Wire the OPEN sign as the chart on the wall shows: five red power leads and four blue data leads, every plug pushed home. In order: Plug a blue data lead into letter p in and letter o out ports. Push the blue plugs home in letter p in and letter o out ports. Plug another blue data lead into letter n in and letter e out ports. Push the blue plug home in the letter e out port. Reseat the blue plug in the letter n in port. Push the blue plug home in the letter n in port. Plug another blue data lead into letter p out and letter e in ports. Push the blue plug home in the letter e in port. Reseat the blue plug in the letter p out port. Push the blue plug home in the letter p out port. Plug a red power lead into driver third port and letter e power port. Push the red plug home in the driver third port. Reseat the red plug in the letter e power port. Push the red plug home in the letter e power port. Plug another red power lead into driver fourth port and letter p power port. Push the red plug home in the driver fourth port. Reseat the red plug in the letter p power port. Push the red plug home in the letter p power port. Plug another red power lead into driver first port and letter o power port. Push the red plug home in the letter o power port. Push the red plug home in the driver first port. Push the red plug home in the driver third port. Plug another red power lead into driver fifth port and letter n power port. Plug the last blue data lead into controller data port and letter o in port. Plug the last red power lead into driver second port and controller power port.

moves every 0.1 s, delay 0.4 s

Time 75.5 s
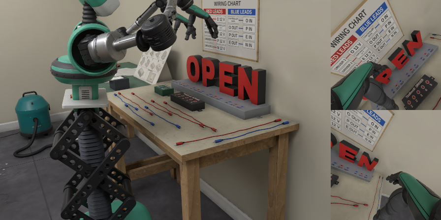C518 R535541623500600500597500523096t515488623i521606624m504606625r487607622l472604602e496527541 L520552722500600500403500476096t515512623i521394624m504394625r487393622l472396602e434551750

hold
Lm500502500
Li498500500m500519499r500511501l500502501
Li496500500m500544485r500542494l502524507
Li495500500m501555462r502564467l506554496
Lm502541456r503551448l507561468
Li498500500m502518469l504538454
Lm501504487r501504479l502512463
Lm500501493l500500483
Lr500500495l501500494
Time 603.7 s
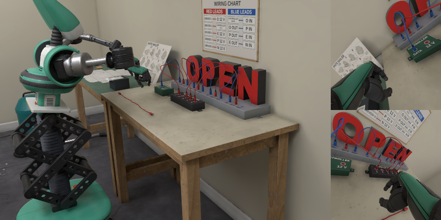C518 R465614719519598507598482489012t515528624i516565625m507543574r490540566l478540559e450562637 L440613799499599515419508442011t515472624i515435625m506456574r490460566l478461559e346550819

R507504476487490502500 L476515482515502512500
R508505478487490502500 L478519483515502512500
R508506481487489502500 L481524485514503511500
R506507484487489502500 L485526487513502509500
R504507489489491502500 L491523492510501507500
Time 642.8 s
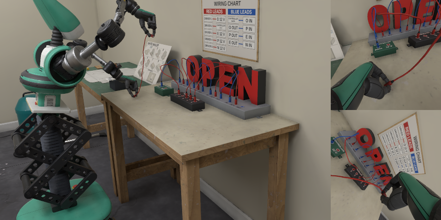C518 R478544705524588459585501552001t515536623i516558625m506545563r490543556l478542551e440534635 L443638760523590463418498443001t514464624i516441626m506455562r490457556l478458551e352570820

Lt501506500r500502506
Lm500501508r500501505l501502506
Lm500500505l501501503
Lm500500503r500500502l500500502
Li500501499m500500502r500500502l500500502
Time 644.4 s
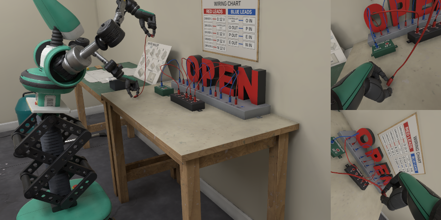C518 R478544705524588459586501552001t515536623i516558625m506545563r490543556l478542551e440534635 L443638760515596475417499444011t515472624i515435625m507457574r490460566l478460559e358567818

L502500497513502508500
L502500497513502508500
L502500498512501508500e520493481
L501500498510501506500
L501500498507501504500
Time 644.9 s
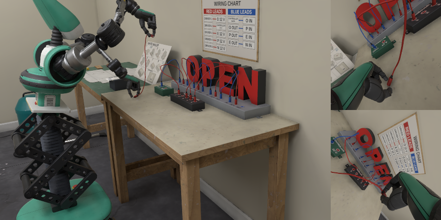C518 R478544705524588459586501552001t515536623i516558625m506545563r490543556l478542551e440534635 L443638760499600500416500445011t515472624i515435625m507457574r490460566l479461559e371562809

L500500499504500502500
L500500500
hold
hold
hold
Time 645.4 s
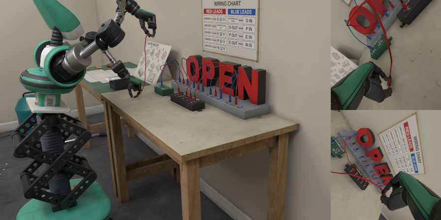C518 R479544705524588459586501552001t515536623i516558625m506545563r490543556l478542551e440534635 L444638759487597520415500447011t515472624i515435625m507457574r490460566l479461559e381559800

L501499499501495501500
L502500499502489502500
L504500498502485502500
L505500498503484502500e514503483
L504500499503484503500e514503482
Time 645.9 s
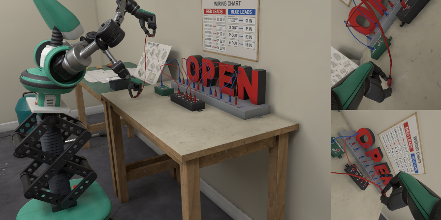C518 R478544705524588459585501552001t515536623i516558625m506545563r490543556l478542551e440534635 L444638759486597521416500446011t515472624i515435625m507457574r490460566l479461559e381559799

L503500499503485502500e512505484
L502500499502489501500
L502500499501493501500
hold
L500499500500498500500
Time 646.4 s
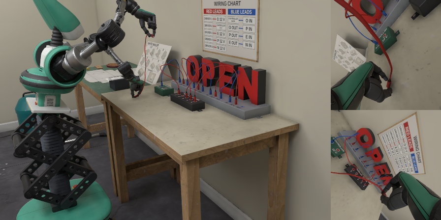C518 R479544705524588459586501552001t515536623i516558625m506545563r490543556l478542551e440534635 L446638758475595520436500423011t515472624i515435625m507457574r490460566l479461559e389562790

hold
hold
hold
hold
L500500499t500499500
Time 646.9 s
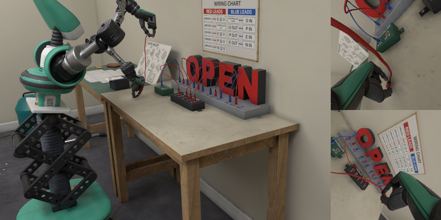C518 R478544705524588459585501552001t515536623i516558625m506545563r490543556l478542551e440534635 L446638758473594519442500419011t515472624i515435625m507457574r490460566l479461559e390563788

Lt500495500i500504500
L500500499
Lt500495500
Lt500496500i500504500
L500500500t500496500i500504500
Lt500496500i500504500
Lt500498499i500502499
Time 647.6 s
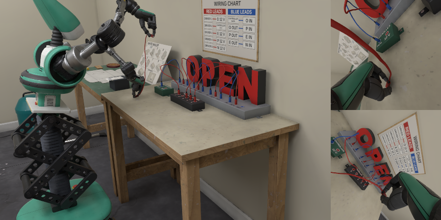C518 R478544705524588459585501552001t515536623i516558625m506545563r490543556l478542551e440534635 L446638758473594519442500419004t515467624i515438625m507457574r490460566l479461559e390563788

Lt501493498i501507498m500500499r500500499l500500499
Lt501488496i502512496m500500497r500500497l501500497
Lt501486495i502513495
Lt501485495i502513495m500500497r500500497l501499497
Lm500500497r500500497l501500497
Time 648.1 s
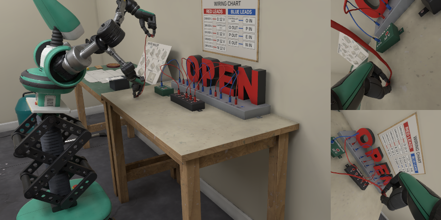C518 R478544705524588459585501552001t515536623i516558625m506545563r490543556l478542551e440534635 L446638758473594519442500419001t515465624i516441625m507457574r490460566l479461559e390563788

Lm500500497
Lt502486495m500500497r500500497l500500498
hold
Lm500500497r500499497l500499498
hold
Lm500500497r500499498l500499498
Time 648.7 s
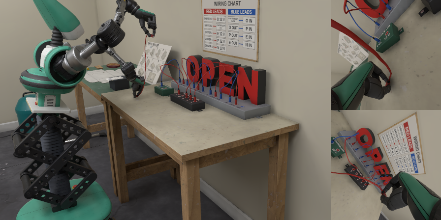C518 R478544705524588459586501552001t515536623i516558625m506545563r490543556l478542551e440534635 L446638758473594519442500419000t515463624i516442625m507456569r490460561l479461554e390563788

hold
R500500499501502499500 L500498500
R500501498503505498500 L500494500m500499498r500499499l500499499
R500503496506508496500 L500489500
R501505494509511494500 L499485500
R501505494510513493500 L499482500r499499499
R500505494510514493500 L500482500
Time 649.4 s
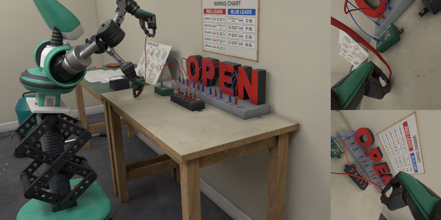C518 R479544705524589460587500550001t515536623i516558625m506545563r490543556l478542551e440534635 L446638758473595519442500419000t515463624i516441625m507456564r490459557l479459551e390563788

R500506494510514494500 L500482501499499499500e496488502
R501506495511514494500e496498492 L500481501
R501506495511514494500e494495492 L500480501499499499500
R501506494510514494500e497499493 L499481501499498498500
R501506494510514494500e500502496 L499480502499498498500
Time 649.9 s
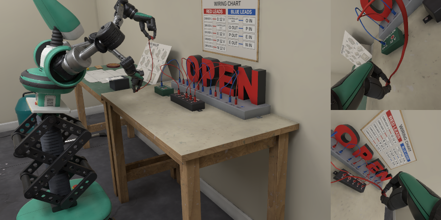C518 R479547703526592470595483528001t515536623i516558625m506545563r490543556l478542551e440536631 L446629758473595518442500419000t515463624i516441625m507455563r490458556l478458551e389559789

R501507495510514494500e500501497 L500479502499498498500
R501507495511514495500e497497497 L500479502498497497500
R501508495511514495500e497497497 L499478503498497496500
R501508495511514495500e499500499 L499477504498497496500e491483503
R501509496511514496500e500501500 L500476504497496495500e491480502
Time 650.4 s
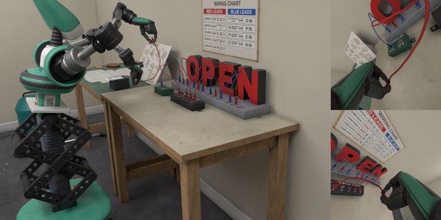C518 R480551700530594481595469497001t515536623i516558625m506545563r490543556l478542551e439536628 L446619759476596516444500417000t515463624i516441625m507455563r490458556l478458551e387554790

R502510496511514497500e498497500 L500475504496494494500e490485506
R503510497511513497500e499498500 L500473505496494493500e488489507
R503511497512513498500e500500500 L500472507495493492500e487490509
R504514498512513499500e500499500 L500470507494491490500
R506513499512512500500e500499500 L501471508493490489500
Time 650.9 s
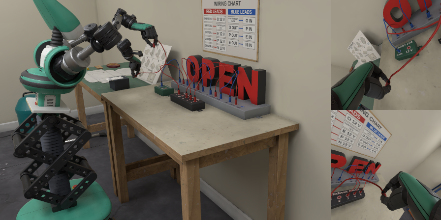C518 R481556698534594493587465465001t515536623i516558625m506545563r490543556l478542551e438536627 L446607760484598510450500413000t515463624i516441625m507455563r490458556l478458551e382546793

R506514500512511502500e502503500 L503473508493489488500
R507515501511509503500 L504477508493489488500
R508515503510507503500 L506480508493489487500
R509516505510507503500 L508484508493488487500
R510517506510507503500 L510487508493488488500
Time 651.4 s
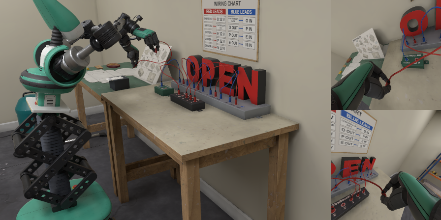C518 R484564698536593507574477437001t515536623i516558625m506545563r490543556l478542551e438536627 L447590764504600496467497406000t515463624i516441625m507455563r490458556l478458551e374540799

R512520508510506502500 L514493507494488487500
R514524511510506501500 L519501506495488487500
R517530513511506499500e507510506 L523511505497489486500
R519537515511505496500e508512508 L527522504499490485500
R519542517511505493500 L528531503501491485500
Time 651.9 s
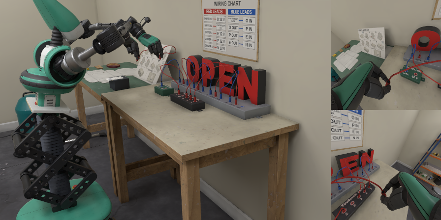C518 R488572700533593519566492425001t515536623i516558625m506545563r490543556l478542551e440539628 L453582767527595487485491402000t515463624i516441625m507455563r490458556l478458551e370540802

R517545518510504490500 L528538502503493485500
R515543517509502489500 L526541501504494485500t503487496r500499500
R513539514508501489500 L522538500505496487500
R510532511507501490500 L517532500505497489500
R507525509505500492500 L512525500505498492500
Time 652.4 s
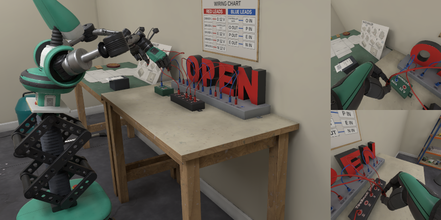C518 R499591709541585533557504418001t515536623i516558625m506545563r490543556l478542551e445546632 L468592770553584492501490401000t515463624i516441625m507455563r490458556l478458551e375546801

R504516506503500494500e504514505 L507517499503499494500e508517496
R502509503502500496500e503513502 L504510499502499496500e503514500
R501504502e502508501 L502504500e502510500
hold
hold
